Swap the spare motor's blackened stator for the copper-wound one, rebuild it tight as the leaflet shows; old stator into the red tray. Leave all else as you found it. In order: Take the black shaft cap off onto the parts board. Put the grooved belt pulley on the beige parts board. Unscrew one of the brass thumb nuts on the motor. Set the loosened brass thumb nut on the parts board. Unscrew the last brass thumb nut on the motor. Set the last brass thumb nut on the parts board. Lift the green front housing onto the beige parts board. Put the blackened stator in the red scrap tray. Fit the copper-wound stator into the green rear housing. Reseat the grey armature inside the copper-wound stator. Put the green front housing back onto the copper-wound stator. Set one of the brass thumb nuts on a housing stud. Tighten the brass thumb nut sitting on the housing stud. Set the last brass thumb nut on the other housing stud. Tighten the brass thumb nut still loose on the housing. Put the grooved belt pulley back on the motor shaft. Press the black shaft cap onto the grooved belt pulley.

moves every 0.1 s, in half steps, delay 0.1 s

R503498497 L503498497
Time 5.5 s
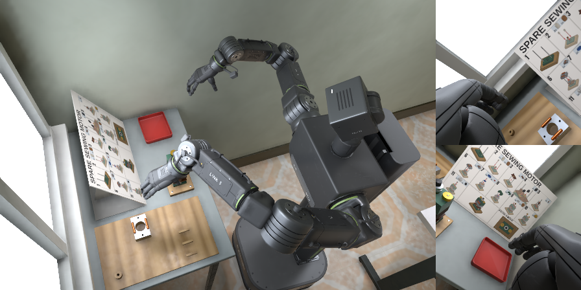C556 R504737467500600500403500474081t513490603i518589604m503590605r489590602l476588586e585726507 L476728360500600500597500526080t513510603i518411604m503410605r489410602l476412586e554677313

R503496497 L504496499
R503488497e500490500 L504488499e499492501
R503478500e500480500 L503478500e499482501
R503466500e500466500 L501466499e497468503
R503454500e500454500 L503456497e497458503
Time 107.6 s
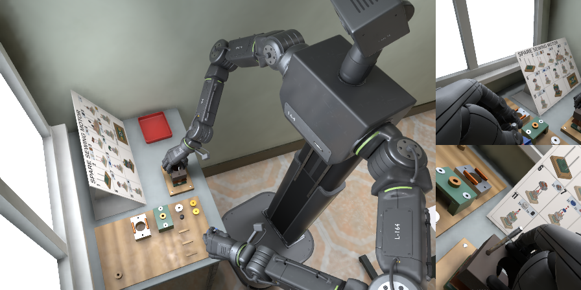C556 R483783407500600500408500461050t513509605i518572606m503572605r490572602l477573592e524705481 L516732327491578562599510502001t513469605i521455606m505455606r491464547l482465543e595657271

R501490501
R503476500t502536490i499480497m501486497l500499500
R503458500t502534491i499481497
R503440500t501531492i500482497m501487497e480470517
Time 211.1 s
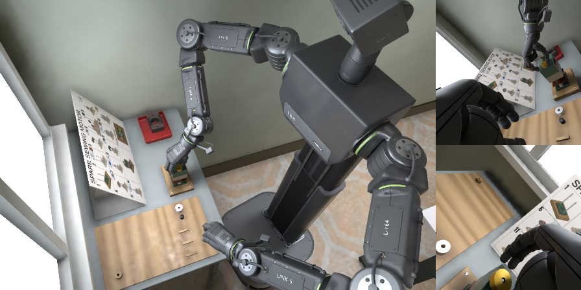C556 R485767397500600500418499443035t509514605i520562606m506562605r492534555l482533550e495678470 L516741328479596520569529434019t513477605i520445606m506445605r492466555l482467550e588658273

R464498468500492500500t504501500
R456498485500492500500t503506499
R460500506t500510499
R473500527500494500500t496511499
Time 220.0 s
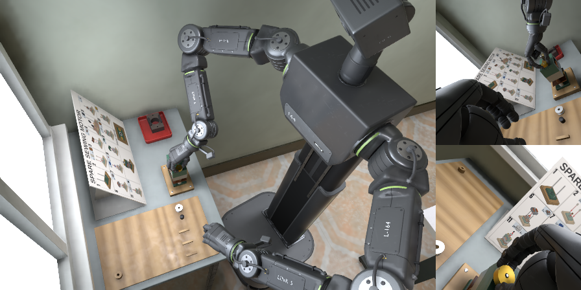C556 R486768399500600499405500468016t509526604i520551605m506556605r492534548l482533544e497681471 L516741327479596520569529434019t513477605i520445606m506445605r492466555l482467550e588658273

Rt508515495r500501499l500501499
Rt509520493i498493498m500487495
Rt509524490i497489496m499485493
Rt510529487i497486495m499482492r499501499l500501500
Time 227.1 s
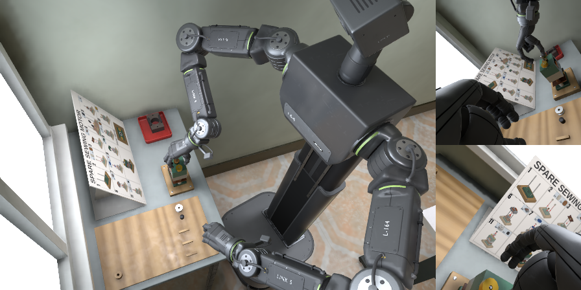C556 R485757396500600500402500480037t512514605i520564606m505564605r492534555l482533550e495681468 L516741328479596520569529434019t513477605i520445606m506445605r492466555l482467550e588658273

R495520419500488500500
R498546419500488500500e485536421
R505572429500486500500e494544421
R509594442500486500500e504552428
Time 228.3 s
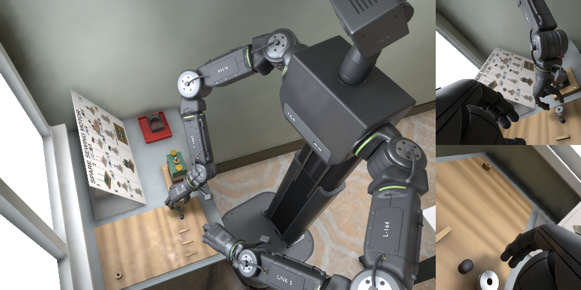C556 R487793374500600500406500465038t512514604i520564606m505565605r492534555l482533550e498701441 L516741327479596520569529434019t513477605i520445606m506445605r492466555l482467550e589658273

hold
hold
hold
R501510501
R501522501
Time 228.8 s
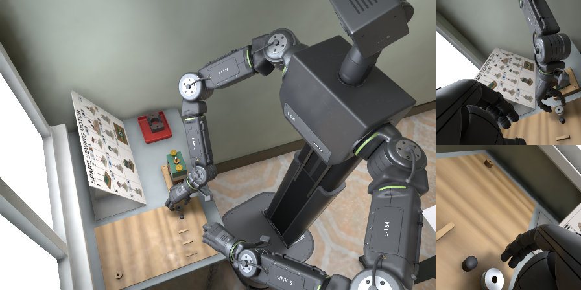C556 R487795374500600500407500465038t512514604i520564606m505565605r492534555l482533550e499703440 L516741328479596520569529434019t513477605i520445606m506445605r492466555l482467550e589658273

R501530501
R501528501t500503500i500496500m500497500
R503520500t500509500i500491500m500491500
Rt501502500i500498500m500498500
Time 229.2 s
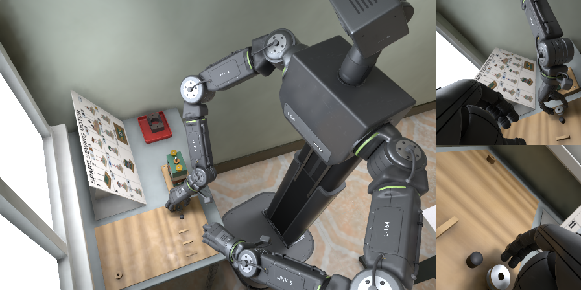C556 R487799374500600500406500465037t512514604i520564606m505564605r492534555l482533550e501705439 L516741328479596520569529434019t513477605i520445606m506445605r492466555l482467550e589658273

R501504501t501507499i500497499m500497499r500500499l500500499
Rt500502500i500495500m500496500r500499500l501500500
Rt500503500
Rt500498500i500501500m500495500r500500501l500500501
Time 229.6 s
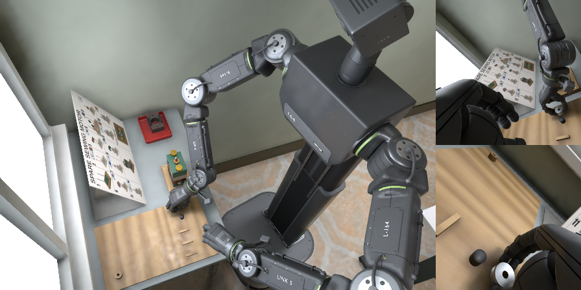C556 R487800374500600500406500465024t513521604i520557606m505558605r492534555l482533550e502706438 L516741327479596520569529434019t513477605i520445606m506445605r492466555l482467550e589658273

Rt500503499i500499499m500500499
R501498501t501509499i499497499m500499499r500501499l500500499
R501484501t501512498i499494499m500498499r500500497l500500498
R503466503t501508499i499496499l501500498
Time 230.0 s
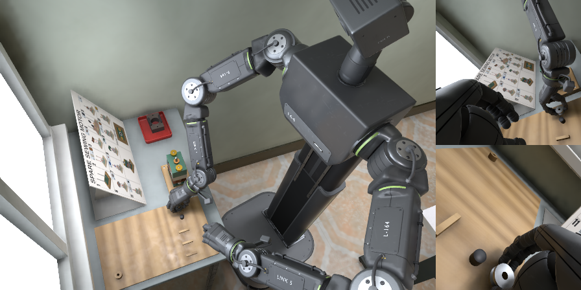C556 R487800374500600500406500465024t513521604i520556605m505557605r492534556l482533550e501706438 L516741327479596520569529434019t513477605i520445606m506445605r492466555l482467550e589658273

R500440506t501508498i499494498m500495498r500500498l501500498e475466523
R497418511r500500498l501500498e468452533
R495396520t501509498r500500498l500500498e464440546
R490380527t501511498i500494499r500500498l500500498e464432557
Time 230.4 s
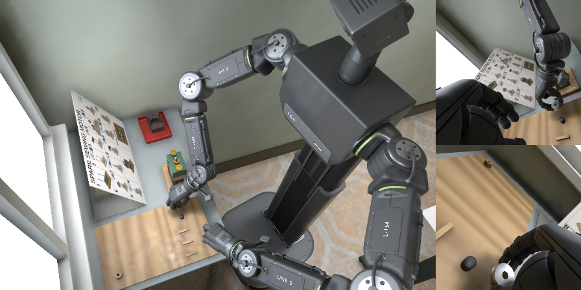C556 R487792374500600500406500465022t513521604i520556605m506556605r492534553l483533548e498701442 L516741327479596520569529434019t513477605i520445606m506445605r492466555l482467550e589658273

R489370531t501512497m499495499r500500498l500500498e468426564
R489368537r500500498e474424567
R491378547r500500498l500500498e482426572
R491396561i498493498r499501498e494432581
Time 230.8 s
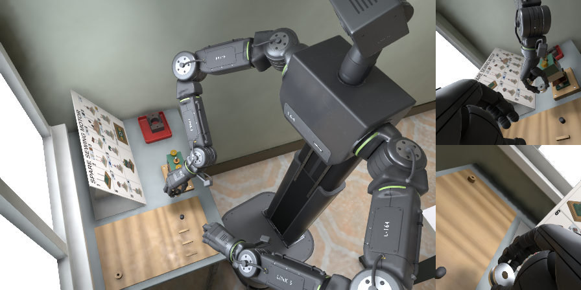C556 R485769380500600500406500465021t513522604i521556605m505556605r492534550l482533545e492687455 L516741328479596520569529434019t513477605i520445606m506445605r492466555l482467550e589658273

R492426582e508440589
R492454599
R497480606
R498498602
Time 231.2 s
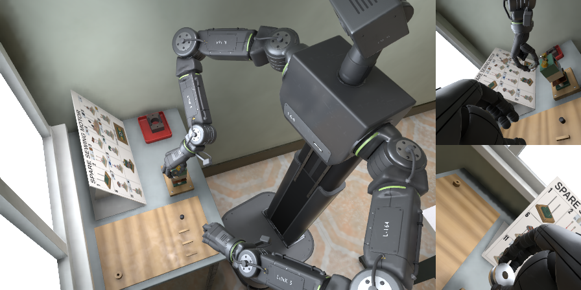C556 R483758391500600500407500465021t513522604i520556605m505556605r491534548l482533544e494680466 L516741327479596520569529434019t513477605i520445606m506445605r492466555l482467550e589658273

R501506582r500501499l500501499
R499506561
R500504537
hold
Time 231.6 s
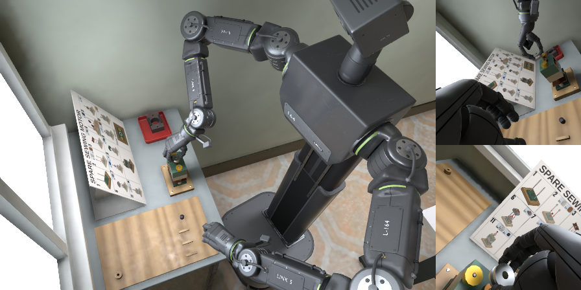C556 R483758405500600500406500465021t513522604i520556605m505556605r491535548l482534543e499675478 L516741328479596520569529434019t513477605i520445606m506445605r492466555l482467550e588658273

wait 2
R503498500
hold
R503504500
R501514499
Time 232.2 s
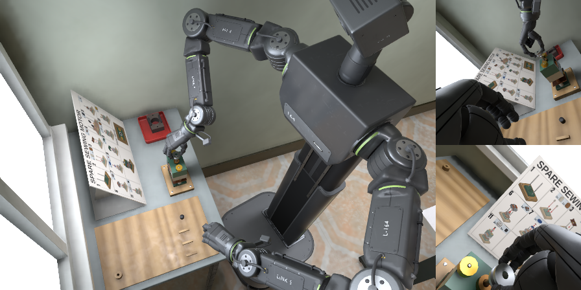C556 R483759408500600500406500465021t513522604i520556605m505556605r491535547l482534543e501674480 L516741328479596520569529434019t513477605i520445606m506445605r492466555l482467550e588658273

R501524499
R501530499
R503532500
R503530500t500511497m501495498r500501499l500501500
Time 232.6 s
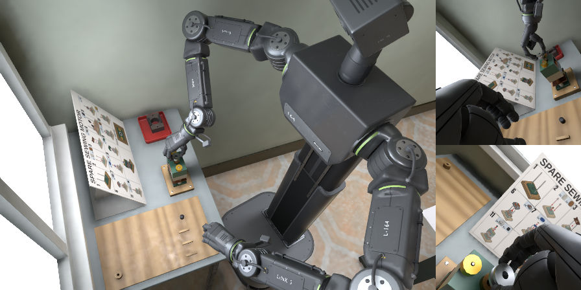C556 R483762407500600500406500465021t513522604i520556605m505556605r491535547l482534543e500676479 L516741328479596520569529434019t513477605i520445606m506445605r492466555l482467550e588658273

R503522500t500506499i500496499m500497499r500501500
Rt501500500i500500501m499500500r500499500l500499500
R503504500t500499500i500501500m499501500r500499500l500499500
Rt500499500i500502500m500502500
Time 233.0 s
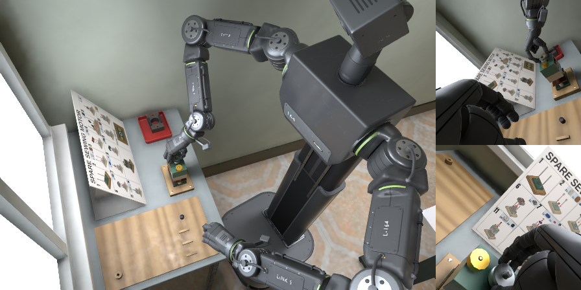C556 R483766407500600500406500465023t513521604i520557606m504556605r492535547l482534543e500678477 L516741328479596520569529434019t513477605i520445606m506445605r492466555l482467550e588658273

Rt500498500i500502499m500503500
Rt500497500i500503500m500503500
Rt500496500i500505500m500504500r500500503l501499502
Rm501503500r500499503l501499504
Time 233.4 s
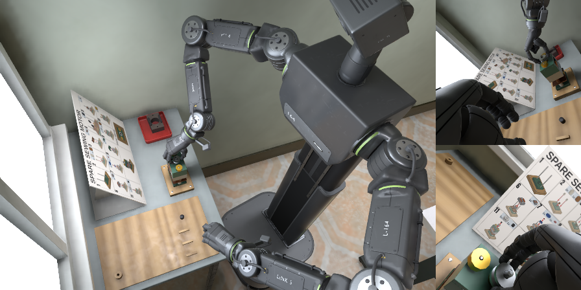C556 R483766407500600500406500465029t512518604i520559605m504560605r492535547l481534543e500678477 L516741328479596520569529434019t513477605i520445606m506445605r492466555l482467550e588658273

Rr500499506
Rm501501500
Rl500501503
Rr500500502
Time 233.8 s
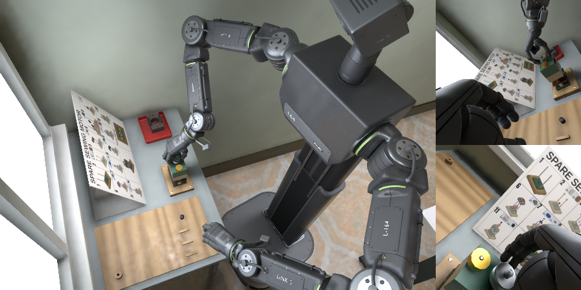C556 R483766407500600500406500465034t512516604i520563606m505562605r492534553l482533547e500678477 L516741328479596520569529434019t513477605i520445606m506445605r492466555l482467550e588658273

Rr500500502l500500502
hold
hold
R501484501l500500501
R501466499t500503500i500497500m500497500e499482507
